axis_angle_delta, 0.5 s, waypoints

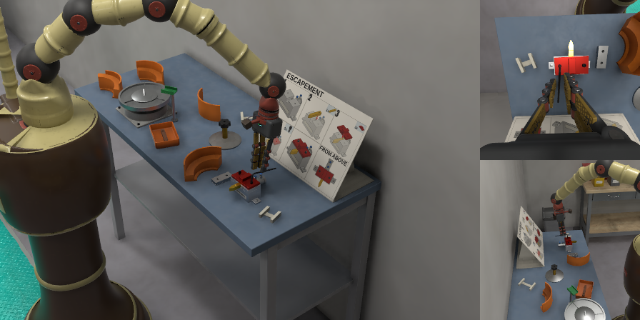R 583 -395 118, -15 -1 -99, -11 99 1, 18. Base. Camera -356 -1879 1380, 41 71 -58, 86 -51 -1

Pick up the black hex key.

position: 0.0 -0.2 -1.9; rotation: -0.03 -0.09 -1.00 2.5
base: 0.0 0.0 0.0
